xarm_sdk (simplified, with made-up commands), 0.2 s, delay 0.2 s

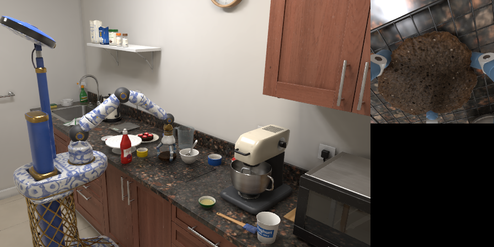R 551 -224 27, -1 0 -100, 63 -78 -1, 102, tips 0 -64 146, 49 28 146, -48 28 146. Base. Camera -676 -1717 871, 65 70 -31, 74 -68 1
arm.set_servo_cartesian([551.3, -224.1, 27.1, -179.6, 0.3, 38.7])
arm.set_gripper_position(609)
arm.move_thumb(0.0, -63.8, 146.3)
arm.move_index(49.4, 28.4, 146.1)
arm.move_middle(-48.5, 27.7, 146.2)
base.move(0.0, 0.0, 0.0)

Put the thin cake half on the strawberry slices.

arm.set_servo_cartesian([551.3, -224.2, 19.1, -179.6, 0.3, 38.7])
arm.set_gripper_position(519)
arm.move_thumb(0.0, -61.0, 146.3)
arm.move_index(47.0, 26.8, 147.0)
arm.move_middle(-45.8, 26.0, 147.1)
base.move(0.1, -0.1, 0.0)
